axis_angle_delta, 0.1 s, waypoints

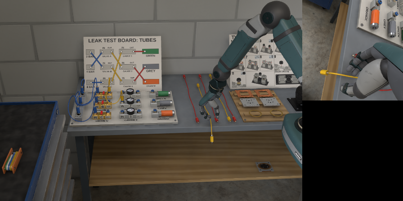R 340 -354 860, -39 13 -91, 77 -50 -40, 26, tips 15 26 124, 23 67 125, 6 68 125. Base. Camera 715 1037 1797, -6 -85 -52, -100 6 0

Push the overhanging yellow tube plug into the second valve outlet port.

position: 0.9 1.6 -0.4; rotation: -0.61 -0.28 0.74 13.4; gripper: 2.6; thumb: 0.0 0.0 0.0; index: 0.1 0.1 0.1; middle: 0.0 0.0 0.0
base: 0.0 0.0 0.0
